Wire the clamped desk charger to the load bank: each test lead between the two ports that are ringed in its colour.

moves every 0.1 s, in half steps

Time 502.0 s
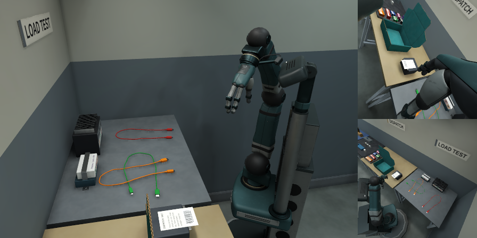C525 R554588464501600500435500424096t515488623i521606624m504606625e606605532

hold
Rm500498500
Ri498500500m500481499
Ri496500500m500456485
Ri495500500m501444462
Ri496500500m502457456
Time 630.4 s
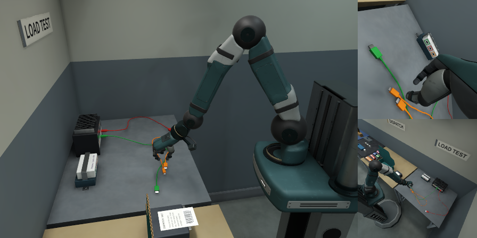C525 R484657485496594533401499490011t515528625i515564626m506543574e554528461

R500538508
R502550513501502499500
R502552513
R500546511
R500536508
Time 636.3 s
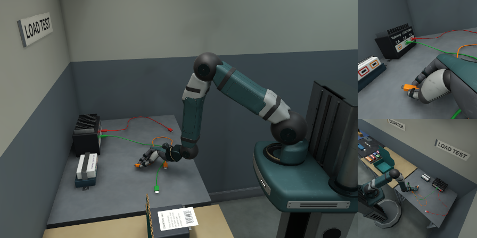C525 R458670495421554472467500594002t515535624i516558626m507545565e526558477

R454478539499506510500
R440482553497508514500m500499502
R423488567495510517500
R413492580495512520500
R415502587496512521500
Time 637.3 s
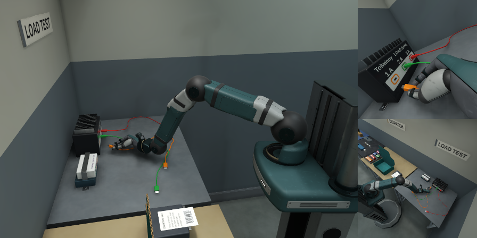C525 R421669529406528483482500598001t515535624i516558627m507544566e519583488

R461522517500500506500
R466520503t501508498m500500499
R479514499500498500500
Rt501506499i501493498
Ri501494498m500500501
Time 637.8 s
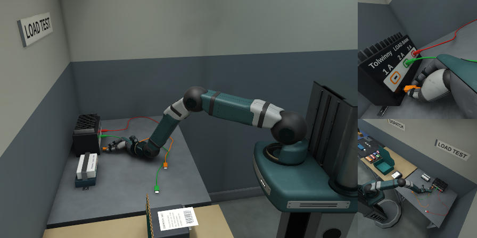C525 R414673530405526482481500598002t515535625i516558627m507545565e517592488

Rm500499502
R500500500
Rm500500502
R499500499
R493502499
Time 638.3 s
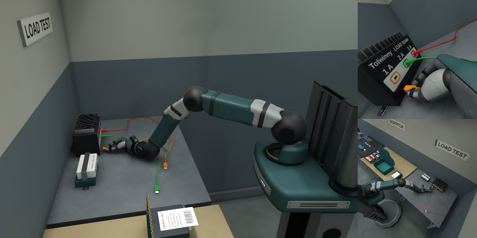C525 R414673530405526482481500598002t516535625i516558626m507544568e517592488

R490504499
R490504499
R491504497
R489504497501500501500
R490506499
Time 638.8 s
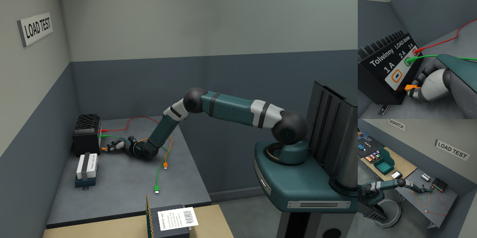C525 R412674530405527481480500598002t515535625i516558626m507544568e517594487

Rt501507498i501493498
R496504501500500503500m500500499
Rt501508498i501492498m500500498
Rt501508497
R499500501500500500500t501510497i501491497m500500498
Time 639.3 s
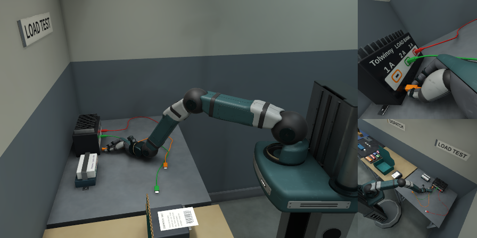C525 R412674530406527481481500598002t515534625i516558626m507544566e517594487

R504494501503500494500m500500498
R509484503503498489500t501509497i501492497m500500498
R509478503503498483500t501506498i501495498m500500499
R504474504501498479500m500500501
R500472506501496476500m500500502
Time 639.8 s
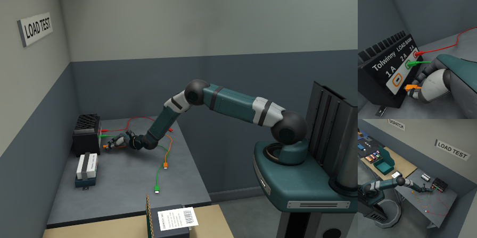C525 R414670531411540481480502598002t516535624i516558626m507544565e518585487

R500470506500496475500i501494499m500499503
R499472504501496476500
R496476504501496479500
R493480504500496483500
R493484504498498487500
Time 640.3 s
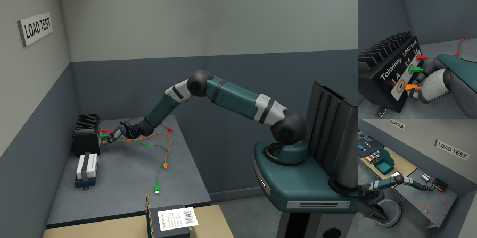C525 R413664533420556478477505597001t516535624i516559627m507544567e521576487

hold
R500498500
hold
hold
R499496499504498501500
R496494499509496503500
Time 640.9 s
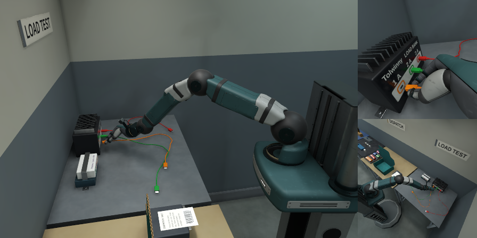C525 R413664533421557478476504597001t516535624i516559627m507544567e521575486

R496494499510496504500
R496496499
R496500499504498501500
R494502500
R496504501
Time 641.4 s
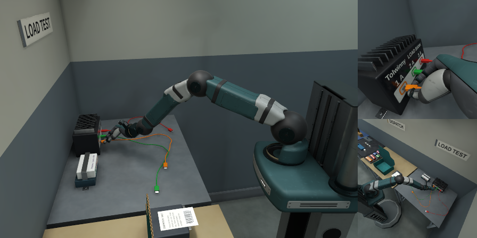C525 R412663532421557479474499596001t516535624i516559627m507544567e521576486

R496504501
R496502499499500501500
R497502497497502506500
R500500497496504513500
R501502496496506521500
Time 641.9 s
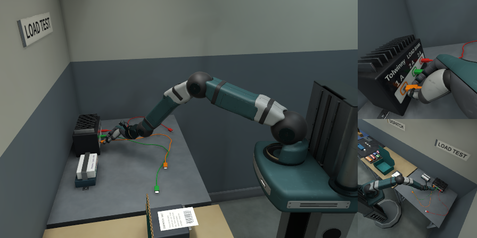C525 R411663532417552479476500597001t515535624i516559627m507544567e520578486

R503502494493506527500t501506499i501492498
R503502494493506527500t501507498i501491497m500501499
R503502494496504518500t501508498i501490497m500501498
Ri502488496
Rt500506498i501491497
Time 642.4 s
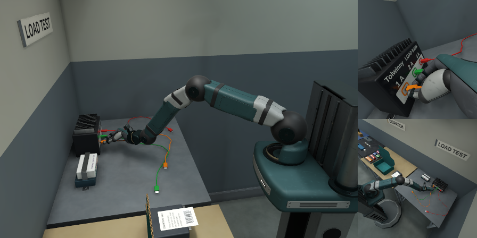C525 R412663531409538481479500598002t515535624i516558626m507545566e519581487

Rt500505499i501492498
Rt501508498i502490497m500500501
R499500499497500500500t501513496i502485495
R497500500494502500500t502516495i503483494m500500499
R496500499492502500500t502518494i504481493m500500498
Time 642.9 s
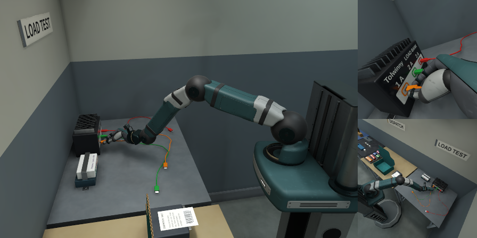C525 R412663532409537480480502598001t515535625i516557626m507545566e519581487

R494500500490502502500t502519493i504480491m500500497
R493500499490502502500t502521492i503478490
R491500497489502500500
R491498497493502501500i499479491
hold
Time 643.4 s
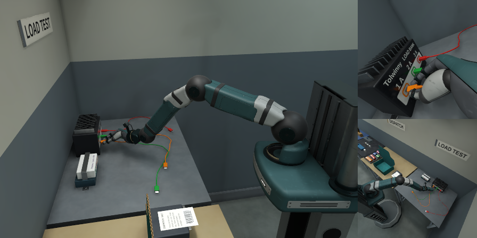C525 R411663532408535480482510598000t512536624i518556626m507545563e519581486

hold
hold
hold
hold
R494500497496500499500t507527489i505472486
